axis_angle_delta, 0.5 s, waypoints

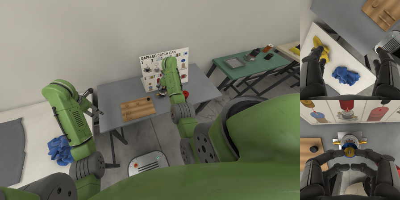R 553 -286 91, 0 0 -100, 1 -100 0, 19, tips 18 -18 129, 18 17 130, -18 9 125, -18 -9 125. L 484 235 196, 26 3 -97, -76 -61 -22, 126, tips 18 74 147, 18 -74 147, -18 -74 147, -18 74 147. Base. Head -17 57. Camera 100 -22 746, 51 -16 -84, -30 -95 0

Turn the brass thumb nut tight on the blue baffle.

right position: 0.7 1.5 0.0; rotation: 0.00 0.00 -1.00 51.1; gripper: 0.4; thumb: 0.0 1.2 -0.7; index: 0.0 -2.0 -1.2; middle: 0.0 -1.0 -0.5; ring: 0.0 1.0 -0.5
left position: 0.0 0.0 0.0; rotation: -0.81 -0.59 0.03 0.1
base: 0.0 0.0 0.0
